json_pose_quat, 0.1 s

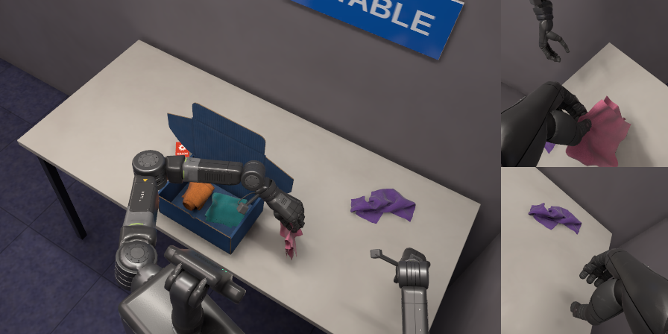R 599 -233 977, 0 0 -100, 97 23 0, 40, tips 15 19 124, 21 74 125, 4 74 125, -12 75 122, -28 77 110. L 485 95 951, 11 -20 -97, -22 95 -22, 0, tips 15 -46 121, 17 -59 125, 3 -54 124, -13 -51 122, -28 -54 109. Base. Camera -176 -316 2297, 44 40 -81, 71 -70 4
{"right": {"position": [0.599, -0.233, 0.977], "rotation": [0.001, -0.621, -0.784, -0.001], "gripper": 0.040, "thumb": [0.015, 0.019, 0.124], "index": [0.021, 0.074, 0.125], "middle": [0.004, 0.074, 0.125], "ring": [-0.012, 0.075, 0.122], "little": [-0.028, 0.077, 0.110]}, "left": {"position": [0.485, 0.095, 0.951], "rotation": [0.046, -0.118, 0.986, -0.106], "gripper": 0.000, "thumb": [0.015, -0.046, 0.121], "index": [0.017, -0.059, 0.125], "middle": [0.003, -0.054, 0.124], "ring": [-0.013, -0.051, 0.122], "little": [-0.028, -0.054, 0.109]}, "base": [0.000, 0.000, 0.000]}

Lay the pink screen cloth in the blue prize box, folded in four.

{"right": {"position": [0.598, -0.232, 0.977], "ring": [-0.012, 0.075, 0.121]}, "left": {"position": [0.478, 0.117, 0.945], "rotation": [0.050, -0.118, 0.982, -0.142], "thumb": [0.020, -0.074, 0.105], "index": [0.020, -0.038, 0.116], "middle": [0.004, -0.046, 0.121]}}
